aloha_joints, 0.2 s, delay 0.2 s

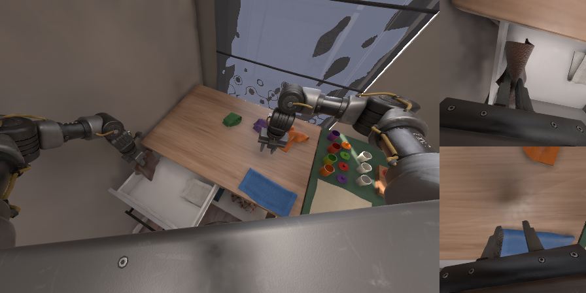R joints 69 38 -86 100 -84 -18 173, 478 -264 842, 0 0 -100, -37 -93 0, 37. L joints 74 37 -116 75 -53 -5 96, 527 360 742, 0 1 -100, -56 -83 -1, 11. Torso joints 784. Base. Head -6 57. Camera 120 -7 1467, 54 -5 -84, -10 -99 0
[1.295, 0.639, -2.023, 1.312, -0.927, -0.081, 1.678, 0.10, 1.204, 0.658, -1.503, 1.752, -1.464, -0.311, 3.013, 0.34, 0.784, 0.000, 0.000, 0.000, -0.100, 1.000]

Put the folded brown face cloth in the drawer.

[1.252, 0.592, -2.049, 1.370, -0.915, -0.315, 1.778, 0.06, 1.204, 0.659, -1.503, 1.751, -1.464, -0.311, 3.012, 0.34, 0.784, 0.000, 0.000, 0.000, -0.100, 0.999]
